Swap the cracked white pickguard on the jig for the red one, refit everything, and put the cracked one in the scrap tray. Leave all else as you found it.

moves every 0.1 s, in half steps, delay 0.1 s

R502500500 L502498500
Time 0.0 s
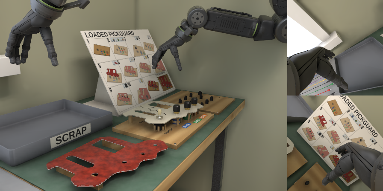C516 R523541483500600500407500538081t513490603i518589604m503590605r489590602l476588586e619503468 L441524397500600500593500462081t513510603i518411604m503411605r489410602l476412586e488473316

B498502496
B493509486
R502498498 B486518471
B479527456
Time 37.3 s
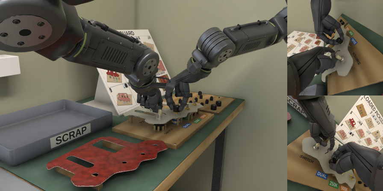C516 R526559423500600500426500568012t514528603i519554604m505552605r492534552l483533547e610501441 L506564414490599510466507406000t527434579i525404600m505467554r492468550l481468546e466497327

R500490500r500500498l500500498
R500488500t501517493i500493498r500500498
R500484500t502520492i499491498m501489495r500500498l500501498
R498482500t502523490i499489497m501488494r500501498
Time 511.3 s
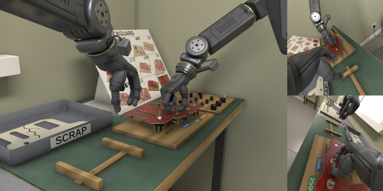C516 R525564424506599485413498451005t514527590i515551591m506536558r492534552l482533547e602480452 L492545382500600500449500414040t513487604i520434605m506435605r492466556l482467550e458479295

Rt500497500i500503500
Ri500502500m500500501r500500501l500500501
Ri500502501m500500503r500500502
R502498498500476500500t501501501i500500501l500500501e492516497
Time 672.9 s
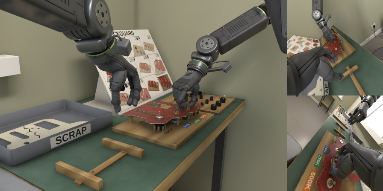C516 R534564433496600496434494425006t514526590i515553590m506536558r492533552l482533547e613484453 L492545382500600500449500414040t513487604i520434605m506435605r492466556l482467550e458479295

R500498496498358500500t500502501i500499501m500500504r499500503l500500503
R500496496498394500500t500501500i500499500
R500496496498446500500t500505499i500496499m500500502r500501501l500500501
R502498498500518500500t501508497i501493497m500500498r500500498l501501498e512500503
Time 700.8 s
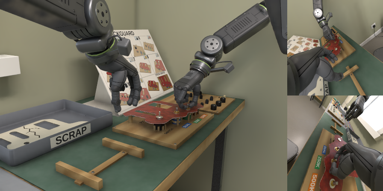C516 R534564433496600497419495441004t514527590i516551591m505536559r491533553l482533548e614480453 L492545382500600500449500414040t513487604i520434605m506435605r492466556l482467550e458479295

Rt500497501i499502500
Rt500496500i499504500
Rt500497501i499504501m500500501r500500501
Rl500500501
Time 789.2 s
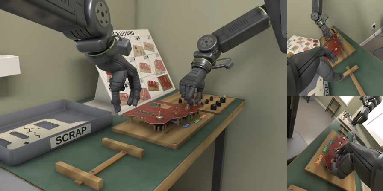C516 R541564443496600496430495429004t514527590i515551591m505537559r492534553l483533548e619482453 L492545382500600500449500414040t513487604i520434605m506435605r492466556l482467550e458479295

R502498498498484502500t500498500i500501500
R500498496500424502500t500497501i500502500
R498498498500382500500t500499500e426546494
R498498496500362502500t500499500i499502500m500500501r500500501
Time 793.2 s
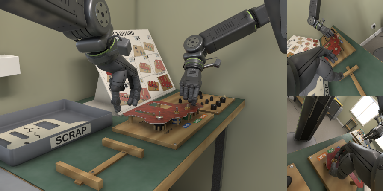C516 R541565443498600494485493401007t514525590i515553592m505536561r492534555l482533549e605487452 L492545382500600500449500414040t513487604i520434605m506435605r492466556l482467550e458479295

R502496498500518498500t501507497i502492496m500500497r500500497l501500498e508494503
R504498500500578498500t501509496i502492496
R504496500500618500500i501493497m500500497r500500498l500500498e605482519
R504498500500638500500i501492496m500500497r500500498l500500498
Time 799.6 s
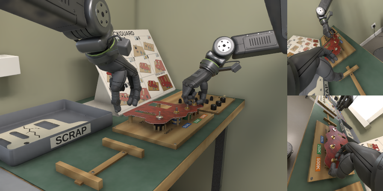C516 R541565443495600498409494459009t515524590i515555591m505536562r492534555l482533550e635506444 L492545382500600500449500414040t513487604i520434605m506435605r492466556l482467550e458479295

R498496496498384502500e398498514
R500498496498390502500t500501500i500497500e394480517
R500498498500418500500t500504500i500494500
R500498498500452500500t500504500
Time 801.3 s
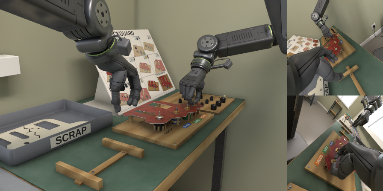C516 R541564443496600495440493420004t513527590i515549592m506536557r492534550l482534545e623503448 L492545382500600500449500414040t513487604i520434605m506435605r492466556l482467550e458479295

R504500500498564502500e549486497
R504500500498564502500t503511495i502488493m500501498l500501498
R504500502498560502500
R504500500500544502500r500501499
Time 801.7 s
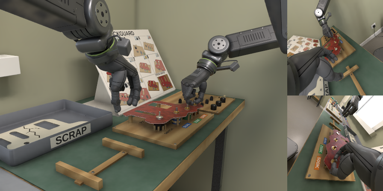C516 R541564443494600497415493448004t513527590i516549592m506538554r492535548l482535544e631501447 L492545382500600500449500414040t513487604i520434605m506435605r492466556l482467550e458479295

R504500498500526500500t502508497i500490495
R504500498500512500500t501503499i499496498r499500500
R502500500t501499500i499500500r500499501l500500501
Rt501498500i500501500
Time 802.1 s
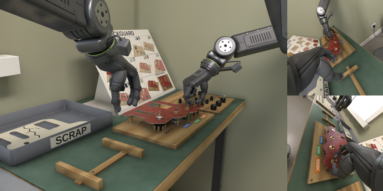C516 R541564443493600497408493461004t512526590i517550592m506538554r491536548l482535543e635500447 L492545382500600500449500414040t513487604i520434605m506435605r492466556l482467550e458479295

Rt501497500i500502500
Rt500497500i500503500
Rt500495500i499507499m500500502r500500501
Rt501498500m500499505r500499502l501498502
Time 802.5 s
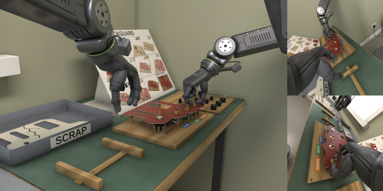C516 R541564444493600497408493462009t513523590i517552592m506538554r492535549l482535544e635500447 L492545382500600500449500414040t513487604i520434605m506435605r492466556l482467550e458479295

Ri498503499m500500505r500498503l500499503
Rm500500505r500498503l500499504
Ri499500500m500500504r500499503l500499503
Rl501499502
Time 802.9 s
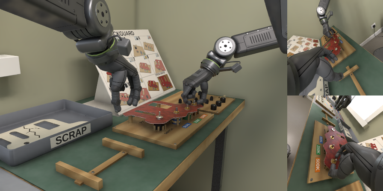C516 R541564443493600497408493461012t514522590i514557591m506537560r492533552l482533548e635500447 L492545382500600500449500414040t513487604i520434605m506435605r492466556l482467550e458479295

Rl500500501
Rm500500501r500500501l500500501
Rl500500501
Rr500501501
hold
R502500498500496500500t500501500i500498500r500501501
R502500498500476500500t500503499i500497499
R502500498500452500500t500501500i500499500
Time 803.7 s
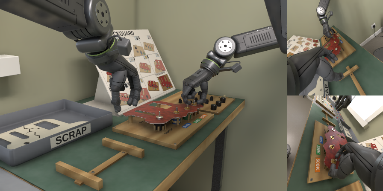C516 R541564443493600497408493461011t514522590i514556591m506537562r492534555l482533550e635500447 L492545382500600500449500414040t513487604i520434605m506435605r492466556l482467550e458479295

R500500498500432500500t501503499i501497499
R500498498500426500500t500500501i500499501
R500498498500442502500t500503501i500496501
R500496498500464502500t500503501i500496501
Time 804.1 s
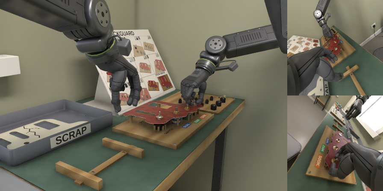C516 R541565443495600495426493433008t514525590i515554591m506537562r492534555l482533550e629502447 L492545382500600500449500414040t513487604i520434605m506435605r492466556l482467550e458479295

Rt500504500i500495500
R502498498i501495500
Rt500498499i500499499
Rt501502498i501496497m500500499r500500499l500500499
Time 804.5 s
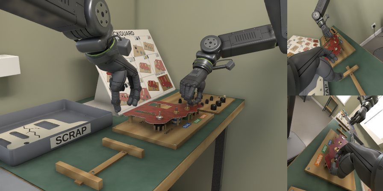C516 R541564443495600495434492425003t514527591i515550593m506537562r492534555l482533550e626503447 L492545382500600500449500414040t513487604i520434605m506435605r492466556l482467550e458479295

Rm500500498r500500498l500500498
R502500498500504500500i501495498m500500497
R502500498500520500500t500504499i501494498r500500498l501501498
R502500498500538500500t500505498i501494497m500500497r500500498
R504500500500552500500t501506498i501493497r500500498l500501498
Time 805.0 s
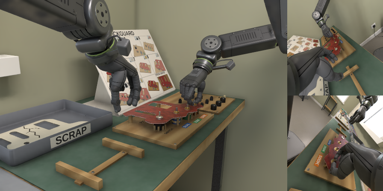C516 R541564443495600495430493429004t514527590i515549592m506537559r492534553l482533547e626503447 L492545382500600500449500414040t513487604i520434605m506435605r492466556l482467550e458479295

R504500500500558500500t501507497i501492496m500500497r499500498e540484498
R504500500500562500500t502508497l500500498
R502500500500564500500i502490495m500500498r500501498
R502500502500564502500t504509496
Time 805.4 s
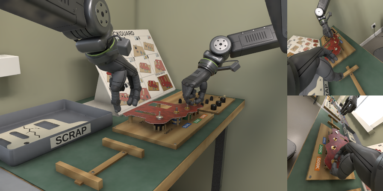C516 R541564443494600497412494452004t512527590i515550592m506537556r491534551l482534545e632501447 L492545382500600500449500414040t513487604i520434605m506435605r492466556l482467550e458479295

R502500502500564502500
R504500500498564502500t504511495i502488493m500501498r500501498l500501499
R506502499498560502500
R504502498500546502500
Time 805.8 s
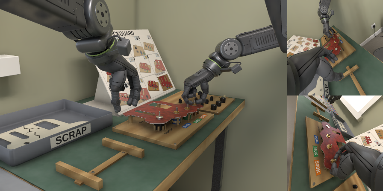C516 R541564444493600499402493484005t512526590i516550592m506538554r492535549l482534544e637499446 L492545382500600500449500414040t513487604i520434605m506435605r492466556l482467550e458479295

R504502498t504509496i501491495l500500499
Rt502503499i500497499l500499500
Rt501499500i500501500m500500501r500500501l500500501
Ri500502500l500500501
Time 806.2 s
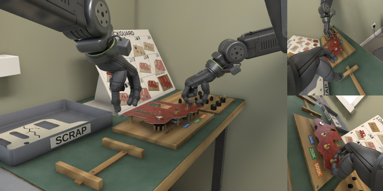C516 R541564444492600500400492499005t512526590i516550592m506538553r492536548l482534544e639501445 L492545382500600500449500414040t513487604i520434605m506435605r492466556l482467550e458479295

Rt500497500i500502500
Rt500497500i500503500
Rt500495500i499507500m500499501r500499501
Rt501498500m500499504r500498503l500500501
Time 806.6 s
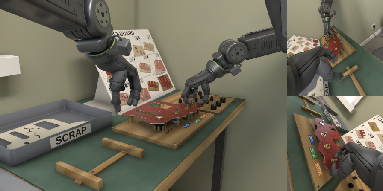C516 R541564444493600500400493500008t512524590i516552592m506538554r492536549l482534544e639501445 L492545382500600500449500414040t513487604i520434605m506435605r492466556l482467550e458479295

Ri498503500m500500505r500499504l501499504
Ri499500500m500500505
Rt501500501m500500504r500501503
Rr500500502l500499502
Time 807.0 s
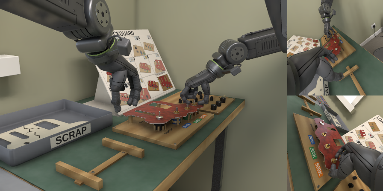C516 R541564444493600500400493500012t513522590i514557592m506537560r492534553l482533548e639501445 L492545382500600500449500414040t513487604i520434605m506435605r492466556l482467550e458479295

Rt501500500l500500501
Rr500499501l500500501
Rl500500501
hold
Rm500500501
R502498498
R502492498
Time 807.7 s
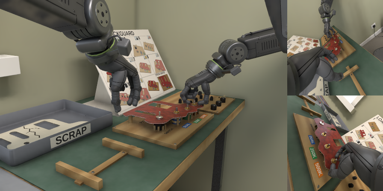C516 R541564444493600500400493500012t514522590i514557592m506537562r492533555l482533550e639501445 L492545382500600500449500414040t513487604i520434605m506435605r492466556l482467550e458479295

R502482498
R502470498
R502462498500504500500t500497500i500503500
R500460498498524496500t499491502i499508500
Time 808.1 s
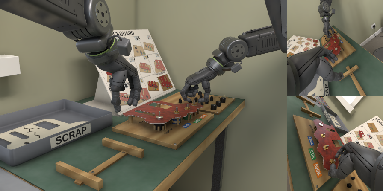C516 R542562444493600500400493500012t514522590i514557592m506537563r492533555l482533550e640500445 L492545382500600500449500414040t513487604i520434605m506435605r492466556l482467550e458479295

R500460498497548492500t499491500i499508499
R500460500497568490500i499506500
R500462500497574490500
R498470502499558494500
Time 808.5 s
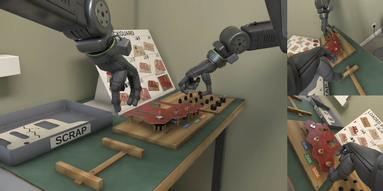C516 R542556443497600500403497523025t513513590i513565591m506537563r492533555l482533550e640500445 L492545382500600500449500414040t513487604i520434605m506435605r492466556l482467550e458479295

R500482500
hold
hold
hold
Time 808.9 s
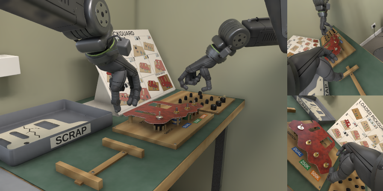C516 R541553444499600500409499542026t513513590i513566592m506537563r492533555l482533550e638502445 L492545382500600500449500414040t513487604i520434605m506435605r492466556l482467550e458479295

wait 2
Rt500499503i500502504m499499503
Rt502494510i501510511m499504519
Rt502486513i502518512m499520535
Rt501480509i504519507m498546536
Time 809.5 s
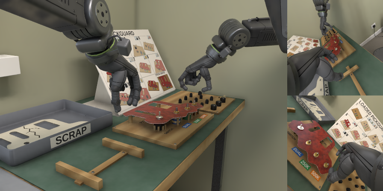C516 R541553444499600500409499542030t514511594i513570597m506536569r492533555l482533550e638502445 L492545382500600500449500414040t513487604i520434605m506435605r492466556l482467550e458479295

Rt500483503i505509502m500543522
Rt498491500i505504500m502531506
Rm502515501
Rt498499500
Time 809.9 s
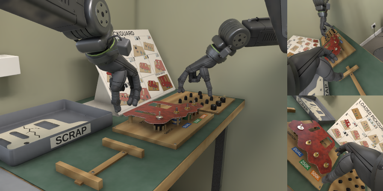C516 R541553444499600500409499542081t514491603i518588605m504582605r492533555l482533550e638502445 L492545382500600500449500414040t513487604i520434605m506435605r492466556l482467550e458479295

hold
Rm500501500
R502498500t500502501i500495501m500497500
R508496505500504500500t500508501i500490501m500492499
R515492514500508500500t500511501i500487500m500489499
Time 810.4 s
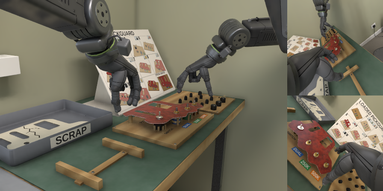C516 R541553444499600500409499542081t513491604i520586605m505588606r492533555l482533550e638502445 L492545382500600500449500414040t513487604i520434605m506435605r492466556l482467550e458479295

R528488525500512500500t500512501i500489500m500489500e520480502
R540486538500514500500t500512500i500489500m500488500
R556484556500516500500t500511500i500487500m500488500
R573486574500518500500t500511500m500488500
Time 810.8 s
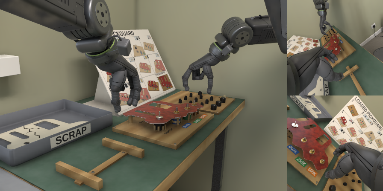C516 R545551448499600500412499547053t513506605i520570605m505573605r492533555l482533550e641500445 L492545382500600500449500414040t513487604i520434605m506435605r492466556l482467550e458479295

R589490590500520500500t500509500i500495500m500495500
R600498603500520500500t500503500i500498500m500495500
R605512607500520500500t500503500
R605526607500520500500t500503500i500497500
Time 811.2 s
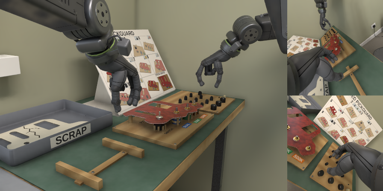C516 R556550459499600500416500555036t513515605i520563605m505565605r492533555l482533550e651494443 L492545382500600500449500414040t513487604i520434605m506435605r492466556l482467550e458479295

R597544597502520500500t500502500i500499500
R582556583502520498500i500501500
R560564559502518498500i500501500
R538564536502514498500
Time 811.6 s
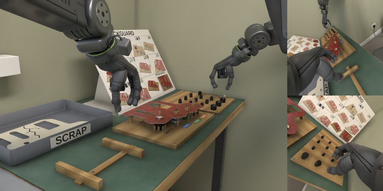C516 R573557477499600500424500564033t513517605i520562605m505562605r492533555l482533550e659491439 L493545382500600500449500414040t513487604i520434605m506435605r492466556l482467550e458479295

R520558518
R509546507
R504532502500502500500
R502522498
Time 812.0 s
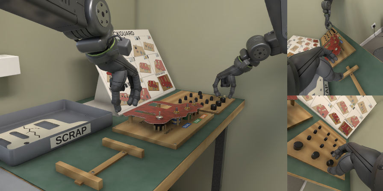C516 R576566480500600500427500568033t513517605i520562605m505562605r492533555l482533550e658493438 L492545382500600500449500414040t513487604i520434605m506435605r492466556l482467550e458479295

hold
hold
hold
hold
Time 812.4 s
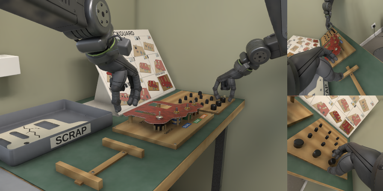C516 R576568480500600500427500568033t513517605i520562605m505562605r492533555l482533550e658495438 L492545382500600500449500414040t513487604i520434605m506435605r492466556l482467550e458479295

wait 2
R498500500t500502500
R498504502t500507499i500497500m500498500l500500499
Rt500503500i500498500l501500500
R500504500t500503500
Rt500506498i500497499m500497499r500500499l500500499
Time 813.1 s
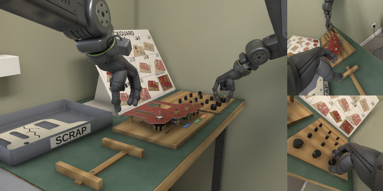C516 R576569481500600500427500568027t513521605i520560605m505561605r492533555l482533550e657495439 L492545382500600500449500414040t513487604i520434605m506435605r492466556l482467550e458479295

Rt500499500i500499500m500498500r499500500l499500500
R500500498
Rt500501501i500497501m500496501r500500501l500500501
Ri500496500
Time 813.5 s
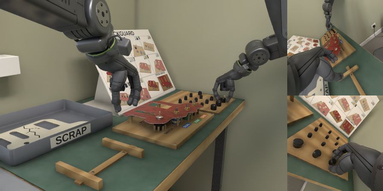C516 R576569481500600500427500568025t513521604i520559605m505558605r491533555l482533550e657495439 L493545382500600500449500414040t513487604i520434605m506435605r492466556l482467550e458479295

Rt500505500i500494500m500495500
Rt500505500i500494500m500494500
Rt500505500i500495500m500494500
Rt500501499i500499499m500499499
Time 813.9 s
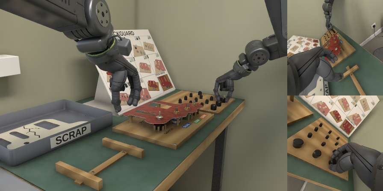C516 R576569481500600500427500568015t513525605i520553606m505553606r492533556l482533550e657495439 L492545382500600500449500414040t513487604i520434605m506435605r492466556l482467550e458479295

Rt500506498i499498499m500498498r500500499l500500499
Rt501511496i499496498m500496497r500500498l500500498
Rt501513496i499494498m500495498r500500497l501500498
Rl501500498
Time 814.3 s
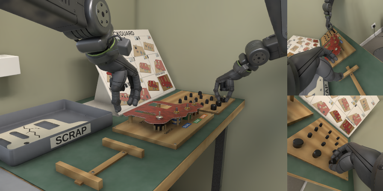C516 R576569481500600500427500568013t513527604i520552605m505552605r492533554l482533549e657495439 L492545382500600500449500414040t513487604i520434605m506435605r492466556l482467550e458479295

R500496498m500495498r500500498l501501498
R502492498r500500498
R502486498t500509498i499495499r500500498l500500498
R502480498r500500498l500500498
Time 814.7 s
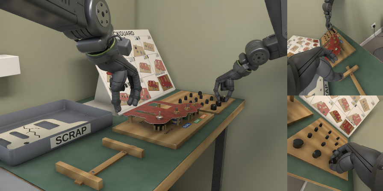C516 R576569481500600500427500568012t513527604i520552605m505552605r492533552l483534547e657495439 L492545382500600500449500414040t513487604i520434605m506435605r492466556l482467550e458479295

R500472498r500500498
R500462498t501509497r500500498l500500498e506480503
R495452493e508476503
R488444483500496500500
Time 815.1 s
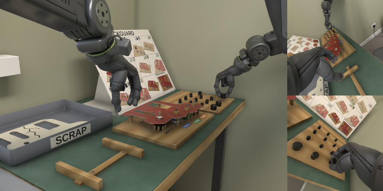C516 R576564481500600500427500568013t513527604i520552605m505552605r492533549l482534544e658494439 L492545382500600500449500414040t513487604i520434605m506435605r492466556l482467550e458479295

R470440463500494500500t501510497r500501499l500501499
R448444436500490500500
R427452412500488500500
R412462396500486500500t501511497i499494498r499501499l500501499
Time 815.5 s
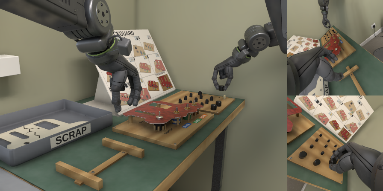C516 R571556475500600500425500566013t513527604i520552605m505552605r492534548l482534543e659491439 L493545382500600500449500414040t513487604i520434605m506435605r492466556l482467550e458479295

R405470390500486500500
R401478385500484500500
R399484385500484500500r500501500e421544524
R399488385500484502500e409544523
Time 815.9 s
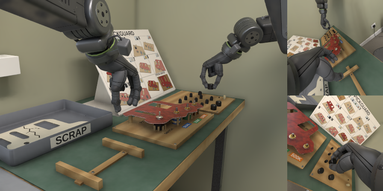C516 R556552458500600500420500560012t513527604i520552605m505552605r491535547l482535543e651495442 L492545382500600500449500414040t513487604i520434605m506435605r492466556l482467550e458479295

R400492383500486502500e399546520
R402496383500486502500
R405500388500486500500
R411504392500484500500
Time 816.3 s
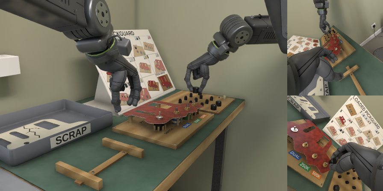C516 R541551441500600500416500554012t513527604i520552605m505552605r492535547l482535542e637502445 L492545382500600500449500414040t513487604i520434605m506435605r492466556l482467550e458479295

R423506406500484500500
R436508423500486502500
R454512443500488502500
R470516463500488502500
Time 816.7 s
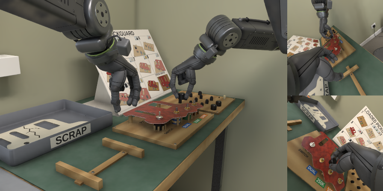C516 R528552427500600500412500547012t513527604i520552605m505552605r492536547l482535542e621509445 L492545382500600500449500414040t513487604i520434605m506435605r492466556l482467550e458479295

R484518478e478506496
R493516489
R498512496
hold
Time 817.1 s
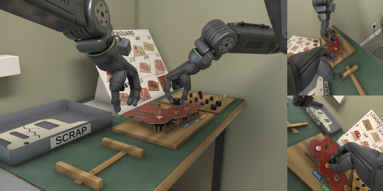C516 R525555423499600500410499543012t513527604i520552605m505552605r492536547l482535542e617511444 L492545382500600500449500414040t513487604i520434605m506435605r492466556l482467550e458479295

hold
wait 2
Rt502511497
R504500500
R504502500
